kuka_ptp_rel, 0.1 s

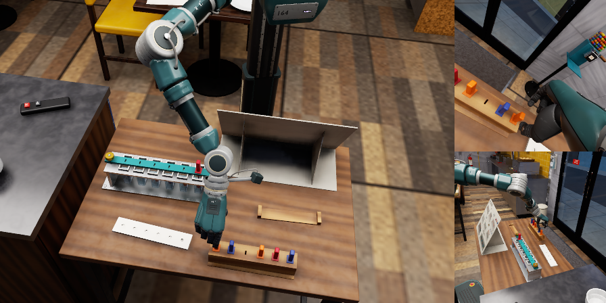R joints 82 46 -124 78 -139 37 -89, 632 -303 120, 1 0 -100, 95 -32 0, 21, tips 15 22 124, 16 72 125, 6 43 74, -10 40 66, -21 39 59. Torso joints 883. Base. Camera 1171 -408 1099, -64 14 -75, 18 98 4

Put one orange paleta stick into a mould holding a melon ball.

PTP_REL {A1 -1.14, A2 -0.61, A3 0.22, A4 -1.17, A5 -0.68, A6 -0.58, A7 0.62}
GRIP(13.3)
